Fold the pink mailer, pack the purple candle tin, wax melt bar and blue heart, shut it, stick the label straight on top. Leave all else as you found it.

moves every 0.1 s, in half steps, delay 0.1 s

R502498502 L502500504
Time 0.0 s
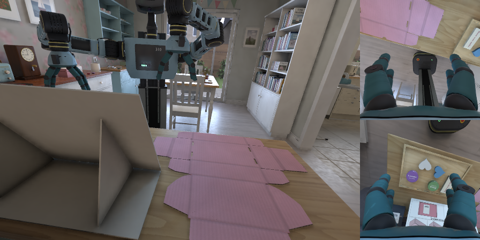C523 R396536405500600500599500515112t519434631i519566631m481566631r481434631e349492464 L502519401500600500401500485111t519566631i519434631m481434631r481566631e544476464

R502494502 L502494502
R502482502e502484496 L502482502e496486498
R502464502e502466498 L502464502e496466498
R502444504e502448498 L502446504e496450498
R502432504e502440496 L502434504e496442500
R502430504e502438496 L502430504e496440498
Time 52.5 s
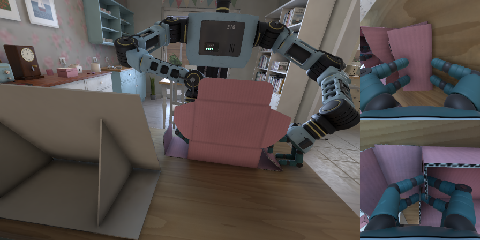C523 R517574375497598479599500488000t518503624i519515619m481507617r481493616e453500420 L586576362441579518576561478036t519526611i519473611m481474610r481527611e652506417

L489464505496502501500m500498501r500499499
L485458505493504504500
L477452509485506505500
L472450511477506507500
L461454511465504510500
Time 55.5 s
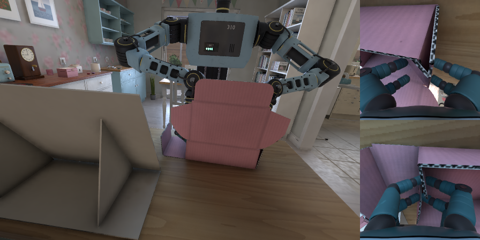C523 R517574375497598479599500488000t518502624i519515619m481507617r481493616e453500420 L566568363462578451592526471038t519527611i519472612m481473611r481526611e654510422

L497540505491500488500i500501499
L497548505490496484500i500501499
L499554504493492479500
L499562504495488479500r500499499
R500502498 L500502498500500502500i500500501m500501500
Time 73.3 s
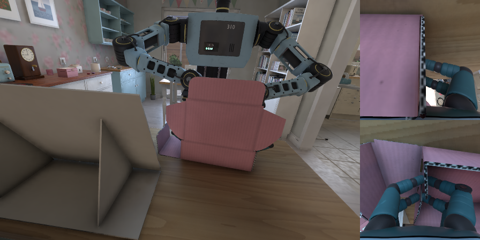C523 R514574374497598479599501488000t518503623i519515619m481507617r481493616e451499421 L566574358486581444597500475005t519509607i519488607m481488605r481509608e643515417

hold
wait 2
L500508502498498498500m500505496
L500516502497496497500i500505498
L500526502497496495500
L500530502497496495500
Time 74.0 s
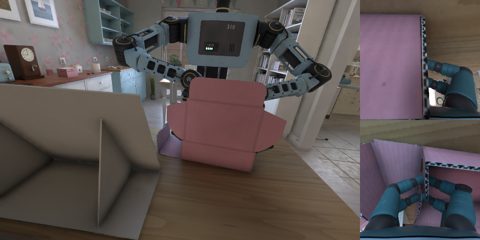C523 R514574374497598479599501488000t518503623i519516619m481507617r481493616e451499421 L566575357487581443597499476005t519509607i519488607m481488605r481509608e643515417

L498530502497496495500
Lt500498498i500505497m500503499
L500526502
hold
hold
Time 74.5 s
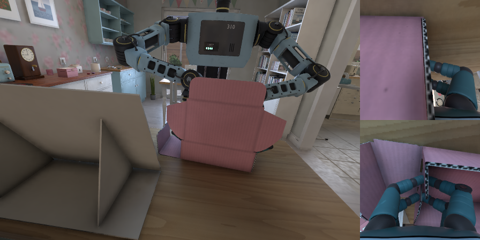C523 R514574374497598479599501488000t518503623i519516619m481507617r481493616e451499421 L566576357489582444597498477004t519509606i519489606m481488605r481509607e641516417

Lt500499500i500502499m500501500r500497499
Lt500500501i500500501m500500501r500500501
Lt500502500i500498500m500498500r500502500
Lt500504500i500496500m500496500r500504500
Lt500510500i500492500m500491501r500510500
Lt500510501i500491501m500491502r500511501
Lt500506502i500495502m500496503r500508502
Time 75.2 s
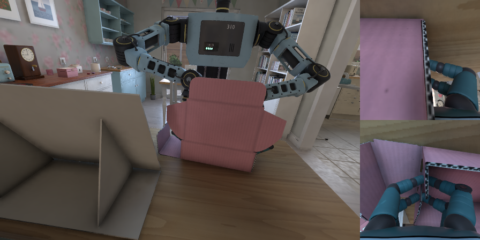C523 R514574374497598479599501488000t518503623i519516619m481507617r481493616e451499421 L566576358489583446597497477014t519514607i519484607m481484606r481513607e641516417

hold
L500514498490498500500t500501501r500501501
L500502498491500504500m500500501
L499478496493502506500
L498450492499502504500
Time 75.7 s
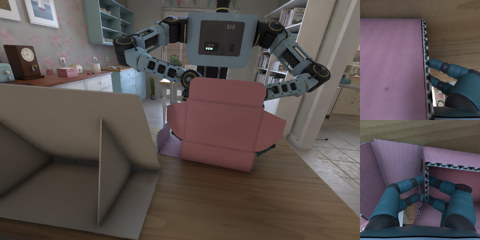C523 R514574374497598479599501488000t518503623i519516619m481507617r481493616e451499421 L566576358488583446597498476025t519521609i519479609m481479609r481521609e641516417

L493418489516500498500
L488392494539500491500
L477394509560500484500
L463414525574502481500
L455440535576502481500
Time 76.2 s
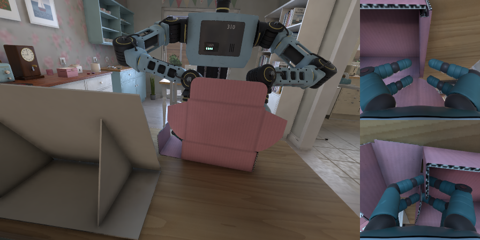C523 R514574374497598479599501488000t518503623i519516619m481507617r481493616e451499421 L565561357491592462597499476026t519521609i519479609m481479609r481521609e640510411

L455458537570502484500
L464472531553502488500
hold
L490492512516500496500
hold
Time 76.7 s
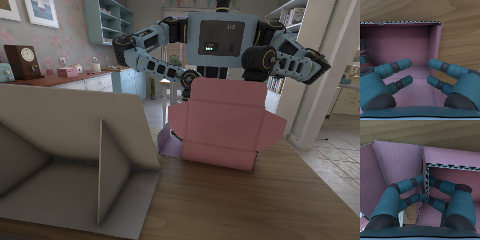C523 R514574374497598479599501488000t518503623i519516619m481507617r481493616e451499421 L558555363500600499597500475026t519521609i519479609m481479609r481521609e624505402

hold
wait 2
Rt500509494i500492497m500495498r500504498 Lt500495500i500505500m500505500r500495500
Rt500499500i500499500m500500501r500499500
Rt500498502i500502500m500502500r500498500 Lt500495500m500505500r500495500
Rt500497502i500504499m500505499r500496499 Lt500498499i500503499m500503499r500497499
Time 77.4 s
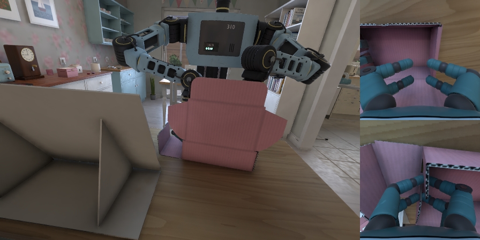C523 R514574374497598479599501488000t518501624i519516619m481508618r481492617e451499421 L558555363500600500597500475018t519517609i519483609m481483609r481517609e624505402

Rt500498502i500505499r500496499 Lt500495497i500508496m500508496r500492495
Rt500496502i500504498m500504499r500496499 Lt500498499i500502499m500502499r500497499
R503490503t500476506i500509494m500512495r500488496 Lt500500501i500499501m500499501r500501501
R502476508t500470503i500508495m500514494r500486495 Lt500502502
R502458510t500477490i500505495 Li500498502
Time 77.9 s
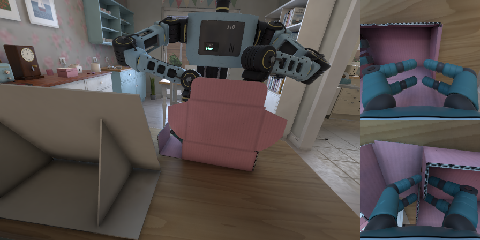C523 R514573374497598479599501488023t518486630i519524615m481517615r481483614e451499421 L558555363500600500597500475011t519514608i519486608m481486608r481513608e624505402

R498446509t500492482i500501496 Lm500499501
R494434508502500498500t500500484
R485422507501500496500t500500494i500500499
R465422508505498485500t500500501i500491496m500492496r500508496 L491508506
R436432508509496467500t500501499i500499500m500501500r500499500 L474526512500498500500
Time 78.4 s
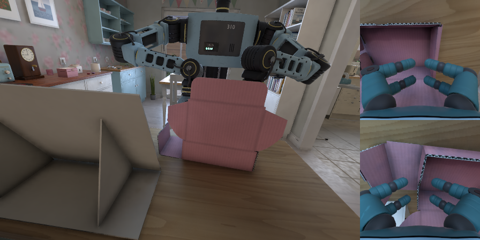C523 R513562376499598479599499488039t519472614i519526611m481526611r481474611e446494423 L558555363500600500597500475014t519515609i519485609m481485609r481515609e623505402

R410450512514496452500t500504497i500495498m500496498r500505498 L457554520
R392466512517494441500t500502496i500504501m500504501r500496501 L450584522500496500500
R386482513516494435500t500500498r500497501 L455604520
R386496511516494433500 L473610514e467532516
R399516508511494438500i500502501 L488600509
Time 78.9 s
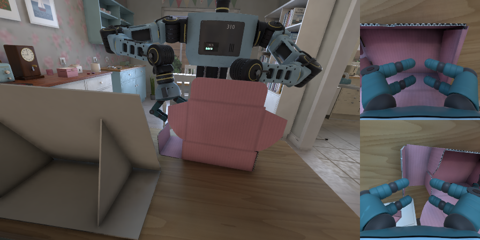C523 R497554378530595490595469491035t519474611i519525610m481525610r481475610e431488443 L550567366501600501597500477014t519515609i519485609m481485609r481515609e616511404

R421538505505494450500 L499578504
R448554504502496463500 L502560502
R466558506499496476500 L502548502
R480548504499496486500 L502534502
R491530506498498492500
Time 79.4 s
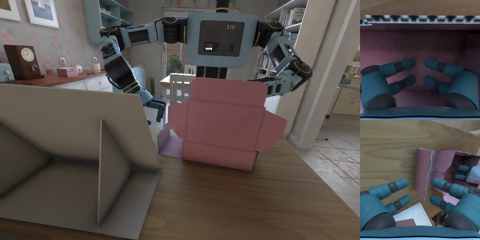C523 R485561379556583495582444492037t519473611i519526611m481526610r481474611e429489450 L549581366500600501597500477014t519515609i519485609m481485609r481515609e614513405

L505516503
hold
Lr500501502
Lt500501502m500499502
Li500499502
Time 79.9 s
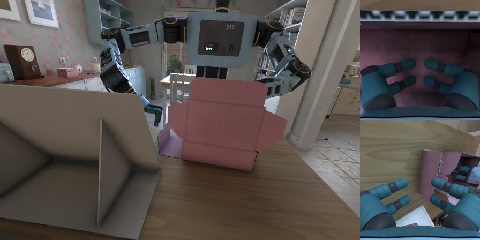C523 R484565380559581495580441493037t519473611i519526611m481526610r481474611e429490450 L549581366500600500597500477013t519515608i519485608m481485608r481515608e613514406

hold
Lt500501503i500499503m500499503r500501503
R504498499
Lm500498503
hold
Li500499503r500502503
Lt500502503m500498503
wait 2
R511530493512500497500 Lr500502503
R524558488521498495500e530534450
R544568484521498493500
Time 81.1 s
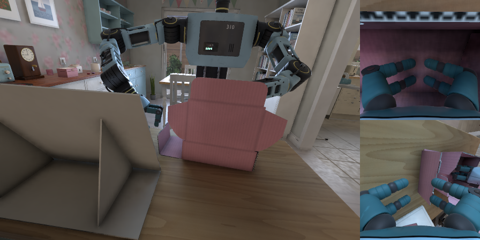C523 R485566379559580496580441492037t519473611i519526611m481526610r481474611e431493447 L549581366500600500597500477013t519514609i519485609m481486609r481515609e613514405

R557558481513500493500 Lt499503503m500497503
R566540483501500496500 Lr500503503
R566528485492502500500
R553518490488500501500 Li500498502
R539510493486500501500m500501501
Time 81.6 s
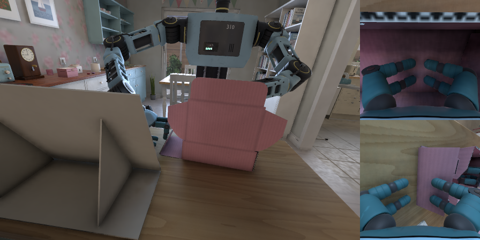C523 R494575377562578502578438488037t519473611i519526611m481526610r481474611e436498440 L549581366500600500597500477012t517514609i519486609m481486609r481515609e613514405

R528504496488500501500 Lm500496502
R522500497490500502500 Lt502504504
R516496498492500502500m500502501
R512490497
R510482498m500502501
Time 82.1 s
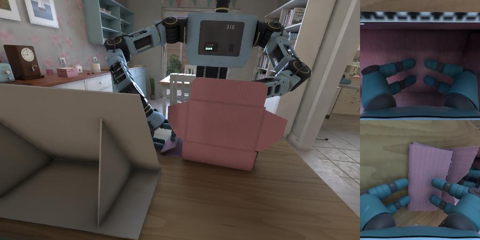C523 R499576376561579495579439493037t519473611i519526611m481526610r481473611e436499440 L549581366500600500597500477013t519514609i519485609m481485609r481515609e613514405

R512474497 Lt499505504
R514466497496498501500
R520458498492496500500 Li500497503r500503503
R526452496484494500500m500501501r500501499 Li500497502
R534452496476492501500 Lr500503502
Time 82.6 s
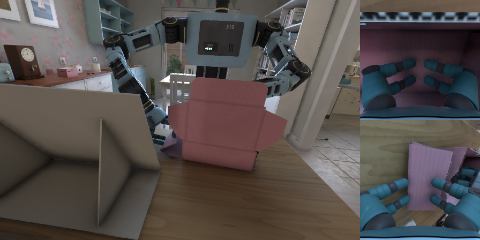C523 R500572376561579494579439494037t519473611i519526611m481527611r481473611e435497441 L549581366500600500597500477012t516514609i519486609m481484609r481515609e613513405

R543456492466496504500
R551462490457500508500r500501499
R559470487452510515500 Lt502506505i500496502
R564480484451520521500m500499499
R565486481454530525500r500499501
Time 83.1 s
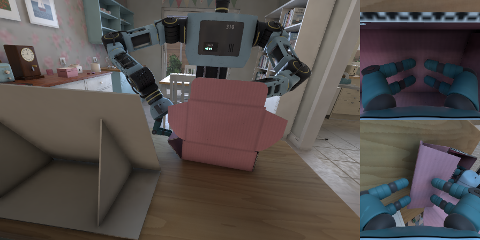C523 R507564374557579477582443508037t519473611i519526611m481527612r481475609e432494444 L549581366500600500597500477013t517515609i519485609m481484609r481515609e613513405

R565492479461536527500
R554500476475546524500r500498502
R540508477489550523500r500498502e548552456
R525522484490538527500r500498502 Lm500498502
R515536495485520532500
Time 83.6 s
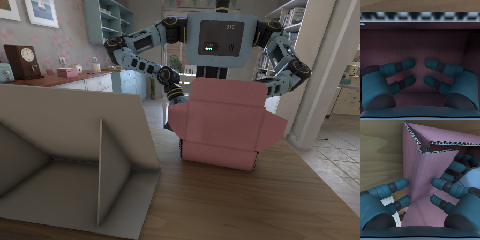C523 R517564370532580449592460496037t519473611i519526611m481526611r481474611e439502438 L549581366500600500597500477014t519515609i519485609m481484609r481515609e613514405

R507550503481506535500
R506556507480502531500r500501499
R503550505487504525500r500501499 Lm500499503
R503538503495508522500
R502528502498510517500
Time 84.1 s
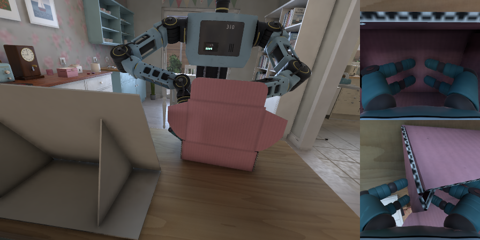C523 R518572370514579440597478493037t519473611i519526611m481526611r481473611e445509435 L549581366500600500597500477014t519515609i519485609m481485609r481515609e613514405

R502522500502510516500
R504524499502510516500
R503526497502510516500
R503526497499510513500 Li500498502
Lm500498502
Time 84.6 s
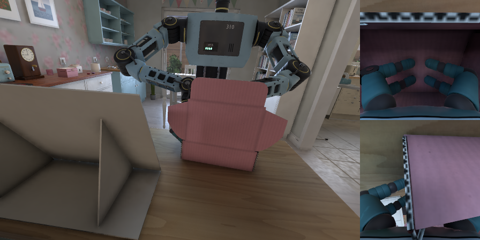C523 R517574370504581442598487488037t519473611i519526611m481526611r481474611e449511432 L549581366500600500597500477015t519516609i519484609m481485609r481516609e613513405

Lr500502502
R501520496 Lt500504504
hold
hold
hold
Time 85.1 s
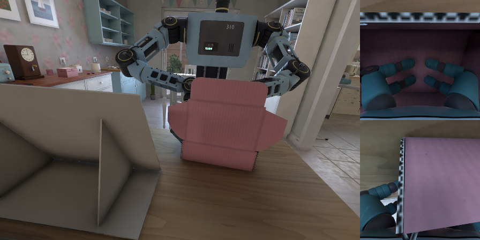C523 R518575370501583444598489486037t519473611i519526611m481526611r481474611e450512432 L549581366500600500597500477015t519516609i519484609m481485609r481516609e613513405

Li500499502r500501502
hold
hold
hold
Rt500501499 Lt500504504
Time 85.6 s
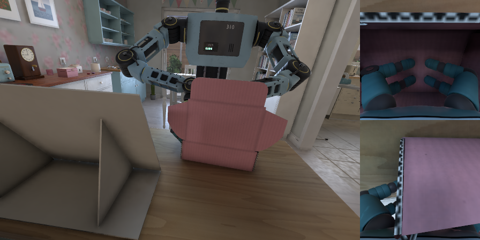C523 R518575370501582443598490486037t519473611i519526611m481526611r481474611e450512432 L549581366500600500597500477015t519516609i519484609m481485609r481515609e613513405

hold
Lt500503504
R501514496i500497498m500497498 Li500500501
R499502496492500500500 Lt500503503
R495492497i500497499m500496499 Lm500498501r500501501
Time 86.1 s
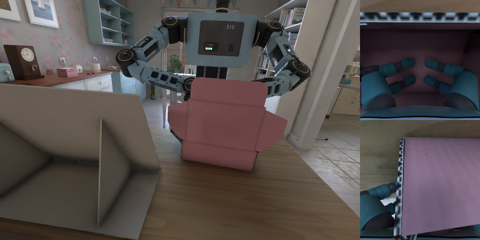C523 R517575370500582443598490486036t519474611i519526611m481526610r481474611e450512432 L549581366500600500597500477015t519515610i519484609m481485609r481515609e613513405

R493492497i500501500m500495500
R491492498493504504500i500501500m500495500 L505518503
R492496500495506507500m500495500
R492498500498508511500t500499501m500495500 Li500501501
R490500502499508513500m500495500 Lm500499501
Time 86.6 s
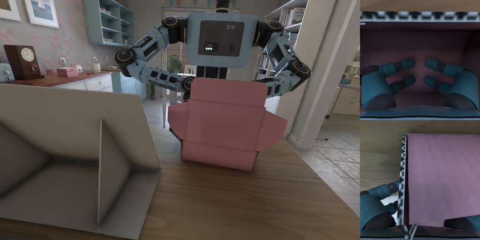C523 R516574370498581441598491484035t519474610i519526610m481519609r481474611e449512432 L549581366500600500597500477014t519515609i519484609m481484609r481515609e613514405

R490502502501508512500m500495500
R490502502500508510500m500495500
R492502502502508510500m500497500
R492502502502508510500t500503499i500496499m500497498r500504499 Lm500500502
R492502502502506510500t500505498i500493497m500494495r500508497
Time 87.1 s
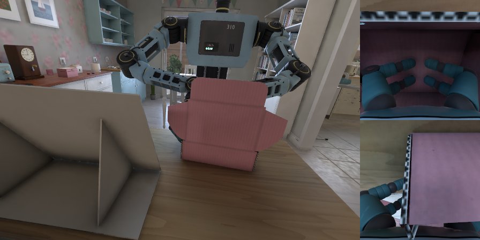C523 R515574371490581442598497480036t519473611i519526610m481514610r481474611e451513431 L549581366500600500597500477013t519515609i519485609m481484609r481515609e613514405

Rt500507497i500490495m500491493r500511495
Rr500508496
R494500501t500506496i500490495m500487493r500507495 Li500499501
R494500501t500505497i500491496m500487494r500505497
Rt500503498r500504498 Lm500500502
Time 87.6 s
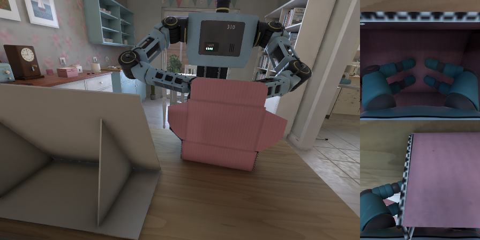C523 R514574371485581443597502477021t519481607i519518607m481512608r481484606e453513430 L549581366500600500597500477013t519515609i519485609m481484609r481515609e613514405

Ri500494497
Lt500504503r500502502
R492504500 Lm500501502
R492512500500502502500
R492520502500504502500
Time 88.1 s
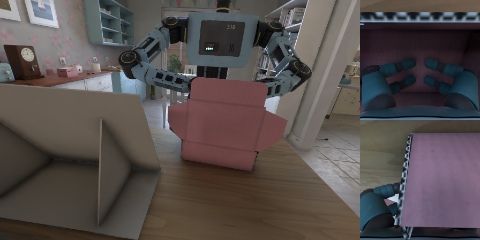C523 R514574371485581443597502477016t519483607i519515607m481510609r481484606e453513430 L549581366500600500597500477013t519515609i519485609m481485609r481515609e613514405

R492528502501504504500
R492532502503504503500i500497498
R494530501i500497499
R492528502
R492524502498500500500i500499500m500493496 Lm500499502
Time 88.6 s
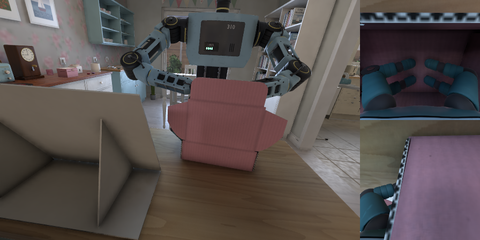C523 R514576371482582445597505475012t519483607i519512605m481506607r481484605e455514429 L549581366500600500597500477013t519515609i519485609m481486609r481515609e613513405

hold
Rm500495497
R494520499
R492514500t500503498i500498499m500493496r500505498 Li500498501
R492498500493496497500i500497498m500493495r500506497 Li500498502
R490484500493494495500m500493495 Lt500505504
R490482500i500499499 Lm500498502
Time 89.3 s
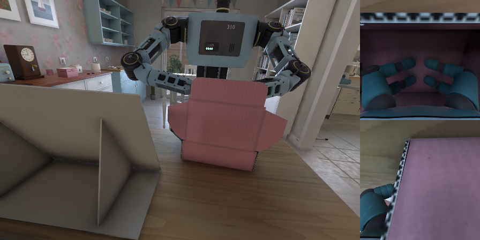C523 R514576371481582446596505474009t519484607i519509603m481505607r481485606e455514429 L549581366500600500597500477013t519515609i519485609m481485609r481515609e613514405

Rm500492494
Rm500491491r500506496
Rm500490491
hold
R498496498 Lr500503503
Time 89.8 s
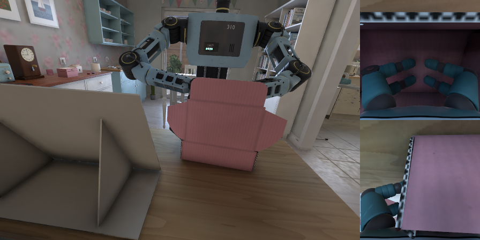C523 R513574371483581444597504476008t519485606i519509603m481507609r481486606e453514430 L548581366500600500597500477013t519515609i519485609m481485609r481515609e613514405

R498506500498502500500
R498516500
R498524500e507504496
R500530500r500504497 Lm500498502
Rm500491492
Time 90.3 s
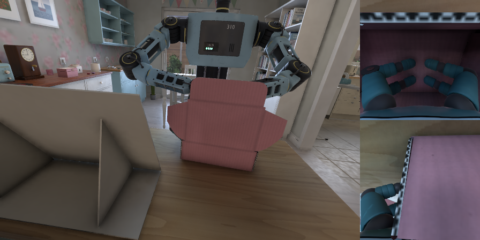C523 R514575371483581444597504475008t519485606i519509603m481506608r481486605e454514430 L548581366500600500597500477013t519515609i519485609m481485609r481515609e613513405

R498526500498500500500
hold
R496524501496500501500
hold
Rm500492495
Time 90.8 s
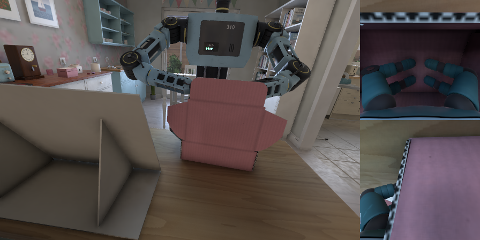C523 R514576371482582446597505475009t519484607i519509603m481505606r481485604e455514428 L549581366500600500597500477013t519515609i519485609m481485609r481515609e613514405

R496516501t500505496i500497498m500489492r500509496
R494498501493496497500t500508493i500492494m500485487r500513491 Lm500497502
R494484501r500514491 Lr500504503
R494482501i500495496m500485486
Ri500496497
Ri500495496m500484484
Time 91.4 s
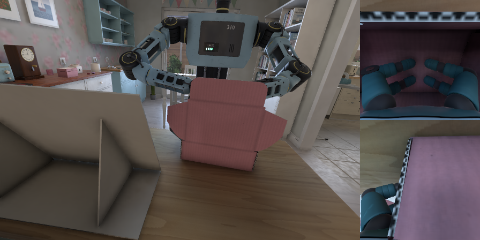C523 R514575371482582445597504475004t519486606i519506602m481505607r481486605e454514429 L549581366500600500597500477013t519515609i519485609m481485609r481515609e613514405

R496488501m500484483r500513489 Lt500506504
hold
R496492501497498497500 Li500498503
Rt500506494i500495495 Lm500497503
R494492501
Rm500483482
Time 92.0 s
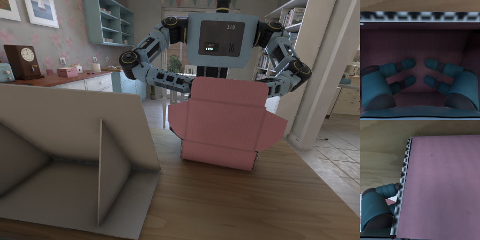C523 R514574371482581445597504475004t519486606i519506602m481506608r481487606e454513429 L548581366500600500597500477013t519515609i519485609m481485609r481515609e613514405

hold
Rr500513488 Lr500504503
Lt500505504m500498503
hold
Li500498503
R498494498t500505496i500497497m500485485r500511490
R498498498t500502498i500499499m500487488r500508493
R497502497t500501498i500501500m500489489r500506494 Lm500499503
R498506498498496498500t500500499i500502501m500490491r500505496 Lt500504504
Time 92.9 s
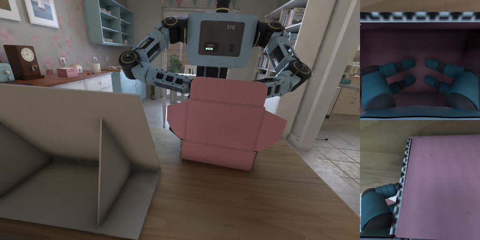C523 R513575371482581445597504475006t519485606i519507603m481506608r481486606e454513429 L548581366500600500597500477014t519516609i519485609m481484609r481515609e613514405

R498508498t500499500i500503501m500491492r500504496 Li500498503m500499503
R498512498498498500500m500492492 Lr500504503
R498518498i500503502r500504497
R496522499498500500500m500493493r500504497
R496524499m500494495
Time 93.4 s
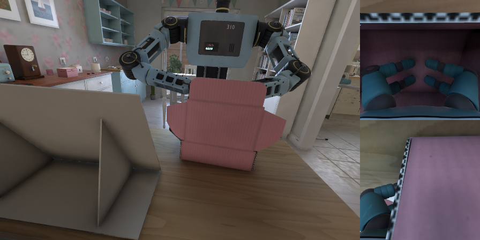C523 R513575371482582445597505476011t519484607i519510604m481505606r481485605e454514429 L548581366500600500597500477014t519515610i519485610m481484610r481516609e613514405

Rm500495497r500503499
Ri500501500
Rr500503500
Rm500496498 Lt500504503m500500502r500503502
Rr500503500 Li500499502
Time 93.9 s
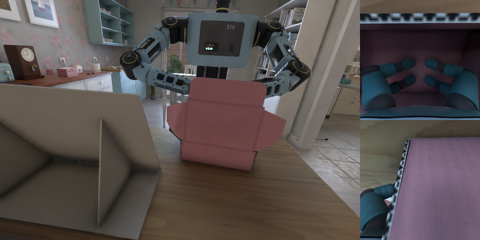C523 R513576371482582446597505475012t519483607i519511605m481505606r481484605e455514429 L548581366499600500597500477014t519515610i519485610m481484610r481516610e613514405

hold
Lm500500501
hold
Lr500502502
Lt500503503i500499501
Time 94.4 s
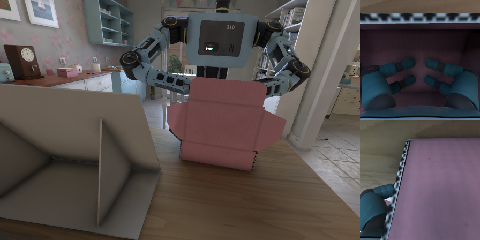C523 R513576371482582446597505475012t519483607i519512605m481505606r481484606e455514429 L548581366500600500597500477014t519515609i519485610m481485610r481516609e613514405

hold
Rm500498498r500502499
Rm500499500r500501500
Rt500498500i500502500m500502500r500498500 Lm500500501
R494518499t500496500i500504500m500504500r500496500
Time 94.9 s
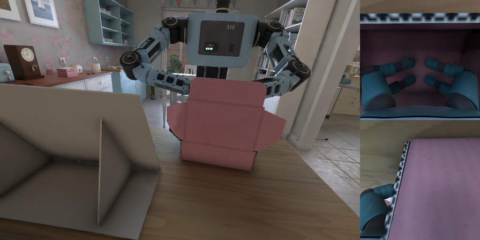C523 R513576371482582446597505475012t519483607i519512605m481505606r481483606e455514429 L548581366500600500597500477014t519515609i519484609m481485609r481515609e613514405

hold
Lr500502502
Rt500501500i500504501m500509501r500500501
Rt500501501i500504503m500511502r500500502 Li500500501
Rt500500501i500504503m500510502 Lt501504503
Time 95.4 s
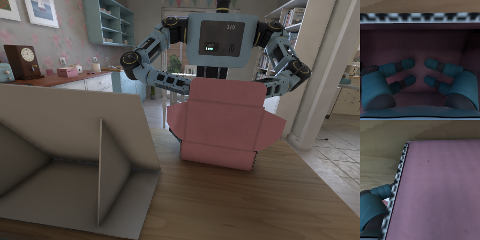C523 R514577371482583447597505475021t519480607i519517605m481512607r481480606e455514429 L548581366500600500597500477014t519515609i519484609m481485609r481515609e613514405

Rt500499501i500503503m500506502r500499502
Rt500499501 Lt500505503
Ri500502501m500502501
Li500500501m500500501
hold
